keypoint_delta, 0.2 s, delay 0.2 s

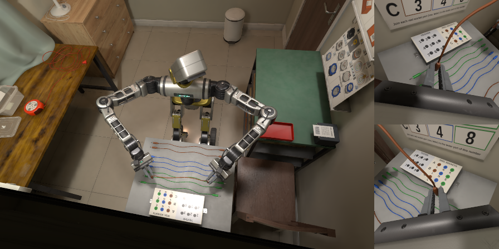R -299 1105 268, 40 67 -63, -84 -1 -54, 11. L 22 1106 235, -59 67 -46, -61 1 80, 11. Base. Camera 1265, -8 88 46, 100 9 0

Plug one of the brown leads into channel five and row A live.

R540527397494494488511494500 L440531426503494486491495504 B500500500
